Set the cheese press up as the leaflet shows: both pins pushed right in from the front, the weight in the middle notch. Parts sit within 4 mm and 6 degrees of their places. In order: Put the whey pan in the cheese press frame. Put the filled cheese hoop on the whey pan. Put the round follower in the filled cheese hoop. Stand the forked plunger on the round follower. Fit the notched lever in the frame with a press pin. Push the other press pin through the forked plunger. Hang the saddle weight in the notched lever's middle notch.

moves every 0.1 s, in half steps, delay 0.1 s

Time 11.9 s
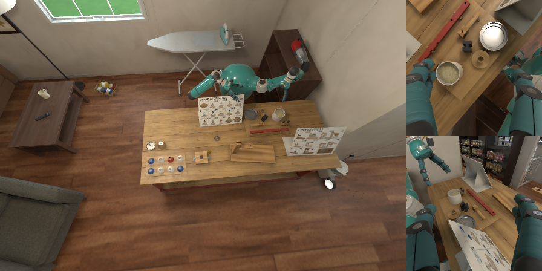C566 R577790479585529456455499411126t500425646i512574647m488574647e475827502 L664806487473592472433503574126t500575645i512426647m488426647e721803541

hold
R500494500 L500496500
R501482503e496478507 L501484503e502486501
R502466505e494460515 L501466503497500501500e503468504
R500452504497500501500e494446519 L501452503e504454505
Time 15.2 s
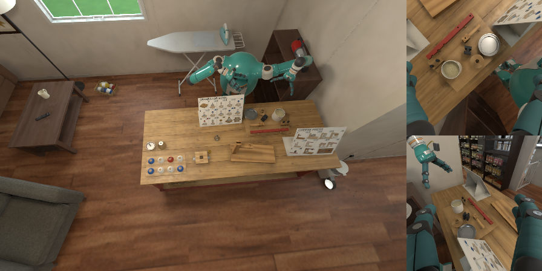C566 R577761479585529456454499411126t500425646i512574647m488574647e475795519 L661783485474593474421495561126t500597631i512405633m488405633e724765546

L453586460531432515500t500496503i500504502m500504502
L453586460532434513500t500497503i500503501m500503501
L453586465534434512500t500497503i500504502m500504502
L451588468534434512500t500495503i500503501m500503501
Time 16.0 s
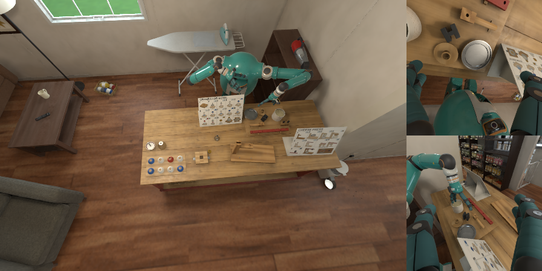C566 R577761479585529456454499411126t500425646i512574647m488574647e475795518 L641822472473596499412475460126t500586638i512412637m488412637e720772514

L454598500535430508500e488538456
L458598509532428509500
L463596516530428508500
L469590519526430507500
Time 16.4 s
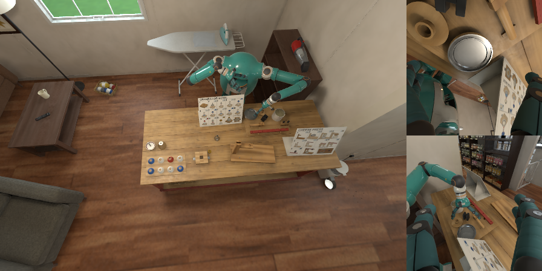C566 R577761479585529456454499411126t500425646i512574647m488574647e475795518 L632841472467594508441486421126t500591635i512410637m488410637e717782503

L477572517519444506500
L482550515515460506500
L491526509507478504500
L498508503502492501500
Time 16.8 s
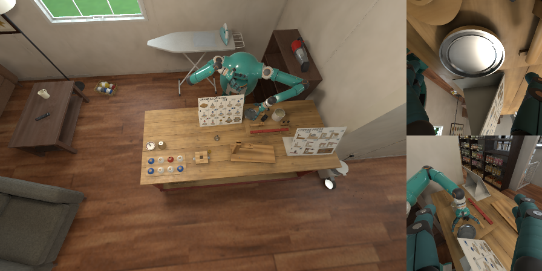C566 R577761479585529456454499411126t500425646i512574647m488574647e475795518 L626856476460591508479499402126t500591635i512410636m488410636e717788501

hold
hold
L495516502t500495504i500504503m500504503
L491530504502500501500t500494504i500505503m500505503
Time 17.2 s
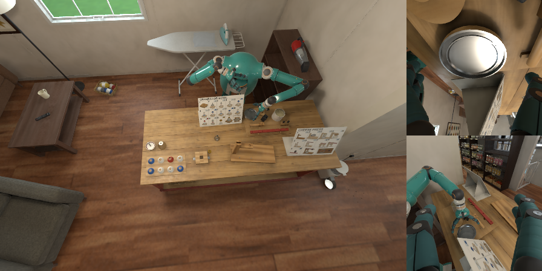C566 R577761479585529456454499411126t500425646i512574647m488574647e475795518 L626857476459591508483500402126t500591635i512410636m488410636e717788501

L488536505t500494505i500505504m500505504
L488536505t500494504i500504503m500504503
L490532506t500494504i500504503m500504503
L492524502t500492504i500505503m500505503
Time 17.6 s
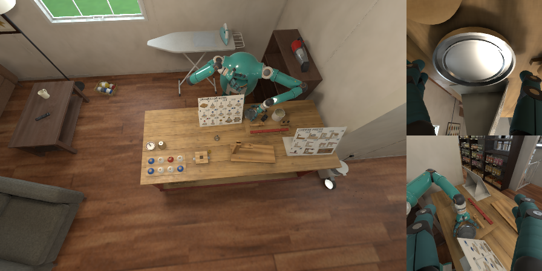C566 R577761479585529456454499411126t500425646i512574647m488574647e475795518 L623866477458591509482501402126t500584641i512416641m488416641e716793498

L496514503i500505503m500505503
L499504502t500496502i500505503m500505503
Li500505503m500505503
Lt500499501i500505503m500505503
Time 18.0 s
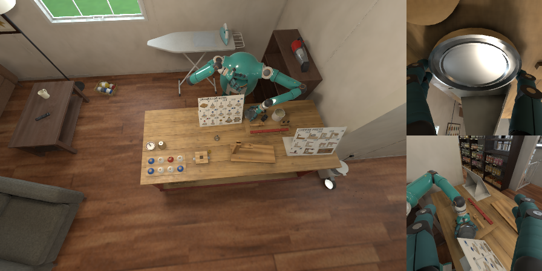C566 R577761479585529456454499411126t500425646i512574647m488574647e475795518 L622868478458591508483501402126t500577644i512421644m488421644e715796497

Lt500498501i500505502m500505502
Lt500497501i500505501m500505501
Lt500500499i500505501m500505501
Lt500499500i500502501m500501501
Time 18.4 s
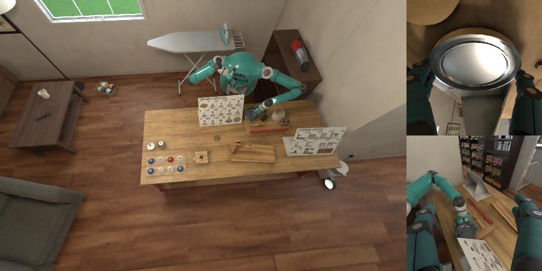C566 R577761479585529456454499411126t500425646i512574647m488574647e475795518 L622868478458591508483501402126t500576645i512426646m488427646e715796497

Lt500493503i500505502m500505502
Lt500486505i500510503m500509503
L500498500t500482506i500514504m500514504
L500488500
L500474500t500481506i500514504m500514503
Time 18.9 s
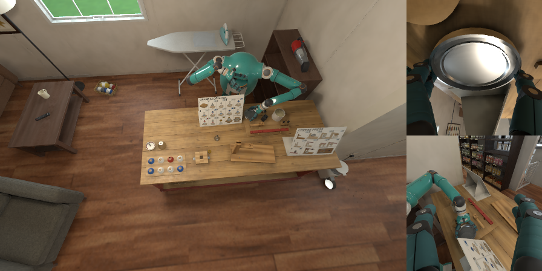C566 R577761479585529456454499411126t500425646i512574647m488574647e475795518 L623868478458591508483501402126t500575645i512428647m488429647e715796497

L500460500
L498452499
L498454499
L500464500
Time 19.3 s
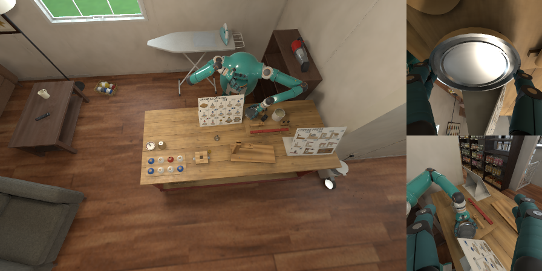C566 R577761479585529456455499411126t500425646i512574647m488574647e475795518 L622859478459591508483501402126t500575645i512428646m488429647e715792498

L500480500
hold
hold
hold
L501488482502492501500
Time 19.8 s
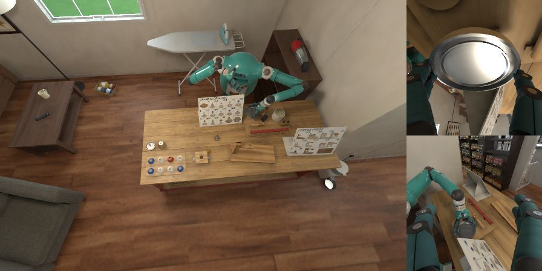C566 R577761479585529456454499411126t500425646i512574647m488574647e475795518 L622855478459591508483501402126t500575645i512428646m488429647e716790499

L503476461502486501500
L510464441503480499500
L515460428503474499500
L526460421503468499500
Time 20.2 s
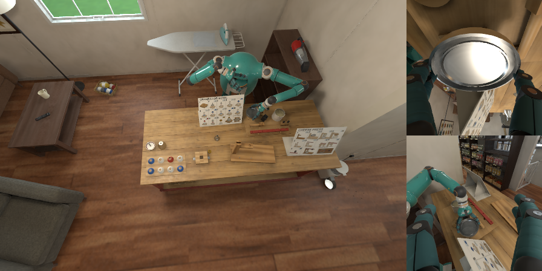C566 R577761479585529456454499411126t500425646i512574647m488574647e475795518 L623851470458591506492502400126t500575646i512428646m488429647e715789498

L537464417502466497500
L546472418500466496500e499484502
L552480419499468497500e502484505
L558490425499468497500
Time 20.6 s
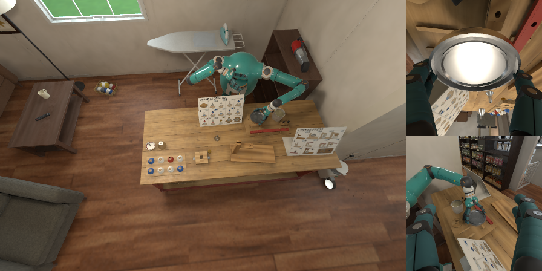C566 R577761479585529456454499411126t500425646i512574647m488574647e475795518 L630844452459591497516504401126t500575646i512428646m488429647e715786498

L558494432497470496500
L548500447497476496500t500483505m500515504
L533500461499482497500
L517502482
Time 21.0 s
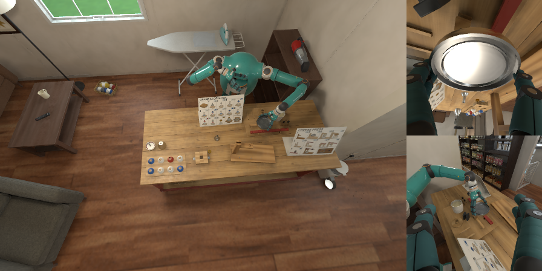C566 R577761479585529456454499411126t500425646i512574647m488574647e475795518 L641842438462592489535503406126t500575645i512428646m488429647e715785499

L506500494
hold
hold
hold
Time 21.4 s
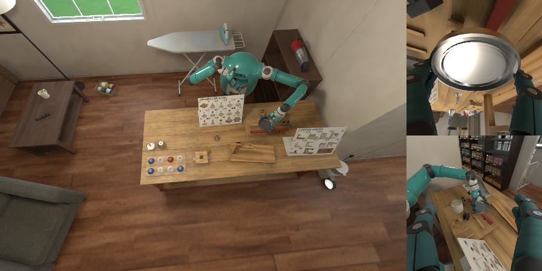C566 R577761479585529456454499411126t500425646i512574647m488574647e475795518 L644843435464592487540503408126t500575645i512428647m488429647e715785499

B501498500
B503494500
B504489500
B506484500
B508479500
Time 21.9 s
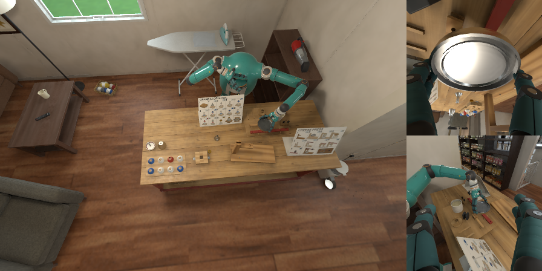C566 R575761479585530456454499411126t500425646i512574647m488574647e472795518 L642843434463592487540503408126t500575645i512428647m488429647e712785498

L497498501 B510476500
B511473500
B512470500
B513467501
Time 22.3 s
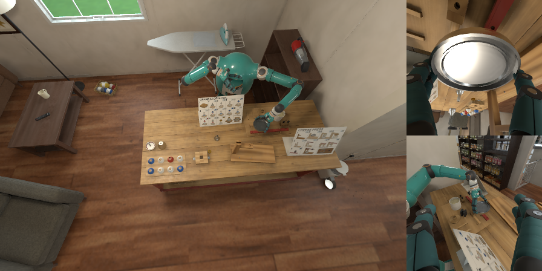C566 R564761478585529456454499411126t500425646i512574647m488574647e461795517 L631842433464592487540503408126t500575645i512428647m488429647e702785497

B513465501
B514464500
R500500500 B515463500
B515462500
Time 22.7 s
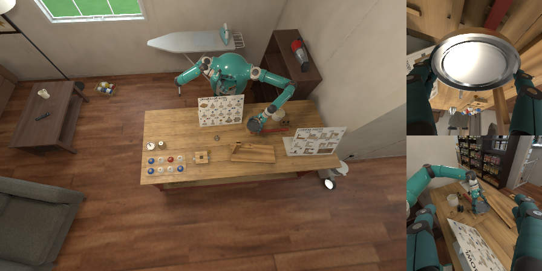C566 R548761476585529456455499411126t500425646i512574647m488574647e446795515 L615842431464592487540503408126t500575645i512428647m488429647e686785495

B515462500
B514463500
B514465500
B513467500
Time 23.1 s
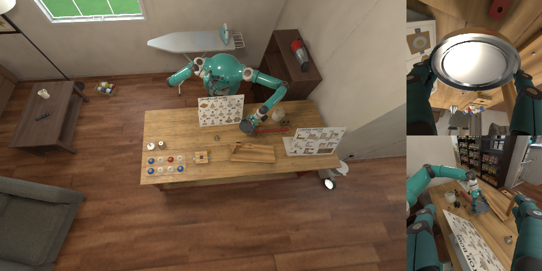C566 R532761474585529456455499411126t500425646i512574647m488574647e428795512 L600842429464592487540503409126t500575645i512428647m488429647e668785493

B512469500
B511472501
B510475501
B508479500
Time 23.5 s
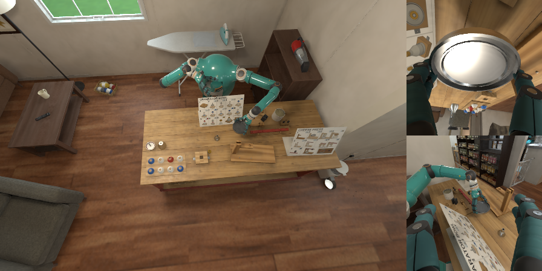C566 R517761472585529456455499411126t500425646i512574647m488574647e414795510 L585843427464592487540503409126t500575645i512428647m488429647e654785491

B507483500
B505488500
B503492500
hold
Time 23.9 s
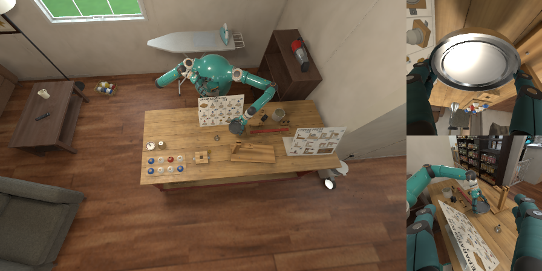C566 R507761470585529456455499411126t500425646i512574647m488574647e406795509 L575842426464592487540503409126t500575645i512428647m488429647e646785490

hold
Lm500516504
hold
hold
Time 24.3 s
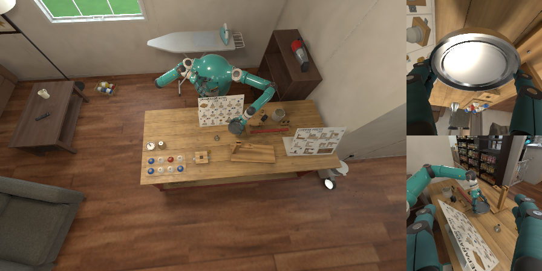C566 R507761471585529456455499411126t500425646i512574647m488574647e405795509 L574842426464592487540503409126t500575645i512428647m488429647e645785490

hold
hold
hold
L514502483498492499500
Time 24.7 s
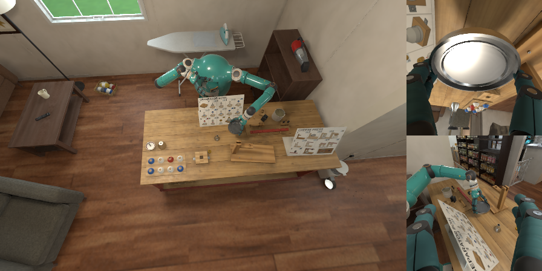C566 R507761470585529456455499411126t500425646i512574647m488574647e405795509 L574842426464592487540503409126t500575645i512428647m488429647e645785490

L529508464498484499500
L545514447498478499500
L557518435497472498500
L560524426497468498500
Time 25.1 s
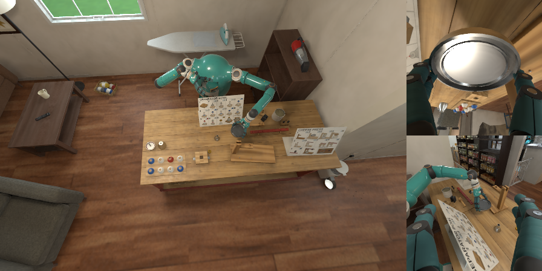C566 R507761470585529456455499411126t500425646i512574647m488574647e405795509 L582845417466592481552501415126t500575645i512428647m488429647e645786489

L557530422498468499500
L554534420498468499500
L548534419497468498500
L539536419498468499500
